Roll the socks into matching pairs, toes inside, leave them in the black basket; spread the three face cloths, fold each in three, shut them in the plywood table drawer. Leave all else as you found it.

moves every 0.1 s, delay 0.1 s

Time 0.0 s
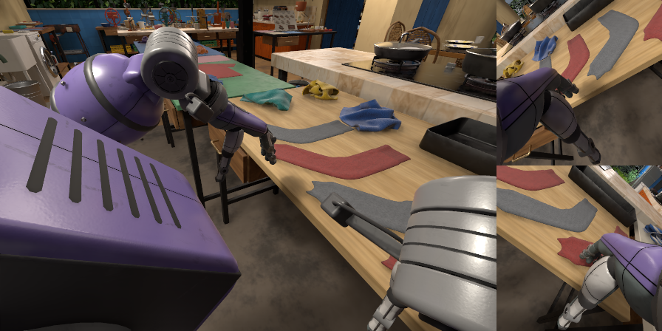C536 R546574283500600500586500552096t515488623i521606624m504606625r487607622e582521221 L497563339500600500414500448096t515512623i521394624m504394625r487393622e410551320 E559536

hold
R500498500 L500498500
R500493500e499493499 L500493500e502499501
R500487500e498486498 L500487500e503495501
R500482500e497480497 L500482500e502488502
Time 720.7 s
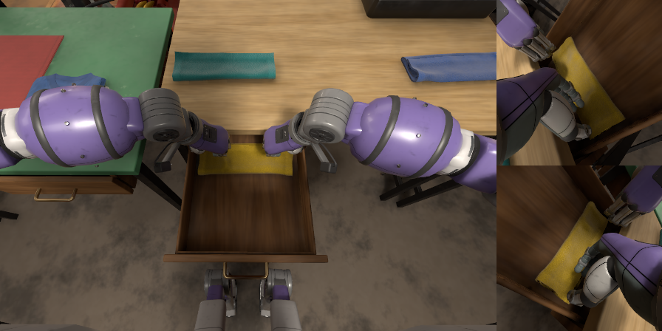C566 R522627319534590527406532510033t515523624i521571625m504571625r487572622e594568274 L469627319467590527406469490033t515477625i521430625m504429625r488428622e396558279 E500566

R501480497499499504500 L498480496499501496500
R502481499499499504500 L498480499499501495500
R502480500499498505500 L497480500499502494500
R502481501499498506500 L497481500499502494500
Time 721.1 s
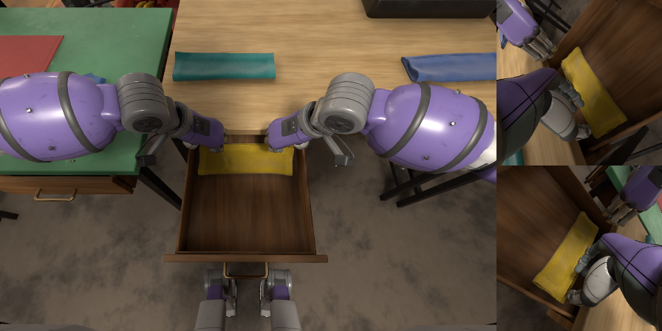C566 R522619318527592527404526507033t515523624i521571625m504571625r487572622e598564273 L469619318474593526404475492033t515477625i521430625m504429625r488428622e392553277 E500566

R503481502499499506500 L497481502499501494500
R503482502498499506500 L496483502499501495500
R502484502499498505500 L497484502499502495500
R502485503499499505500 L497484503499502495500
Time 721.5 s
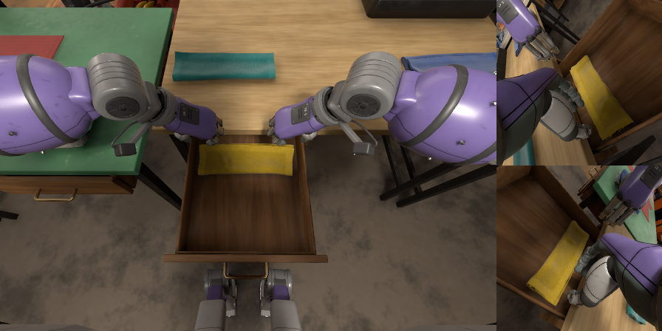C566 R523610318518595525402518505033t515523624i521571625m504571625r487572622e602560272 L467610318482595526402483495033t515477625i521430625m504429625r488428622e388549274 E500566

R502486503499499505500 L497486503499501496500
R503488503499499504500 L498488503499500496500
R502491503500499503500 L498490503499500497500
R501494502 L498494502500501498500
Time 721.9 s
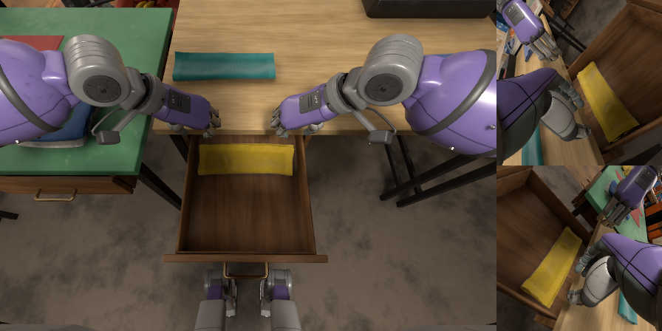C566 R524605319511596525401511503033t515523624i521571625m504571625r487572622e604557271 L467605319489596525401490497033t515477625i521430625m504429625r488428622e385546272 E500566

hold
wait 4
R499501500 L500501500
hold
hold
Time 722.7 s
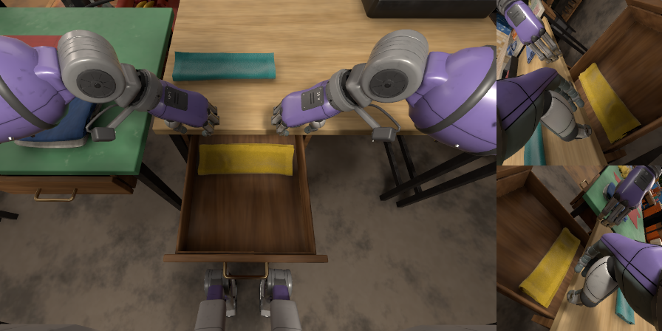C566 R524604320511596525401510502033t515523624i521571625m504571625r487572622e605556271 L466604320490596525400491497033t515477625i521430625m504429625r488428622e385545272 E500566

hold
B504500500
B516500500
R500501501499500500500 B527500500
